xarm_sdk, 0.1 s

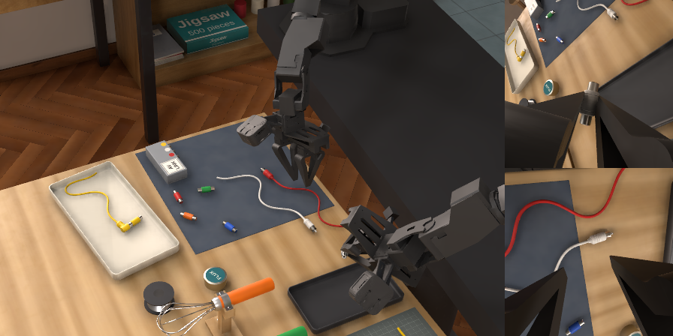R 328 -33 839, 1 34 -94, -21 92 33, 36. L 357 205 899, 26 -65 -71, -59 48 -65, 10. Camera 855 951 1876, -30 -68 -67, -93 38 3
right.set_servo_cartesian([327.6, -33.0, 838.9, 160.9, 4.6, -168.5])
right.set_gripper_position(467)
left.set_servo_cartesian([357.1, 205.2, 899.5, -137.5, -15.2, -142.6])
left.set_gripper_position(132)

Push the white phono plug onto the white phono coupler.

right.set_servo_cartesian([327.9, -30.1, 836.0, 159.5, 1.4, -176.0])
left.set_servo_cartesian([357.1, 205.1, 899.5, -137.5, -15.2, -142.7])
left.set_gripper_position(72)
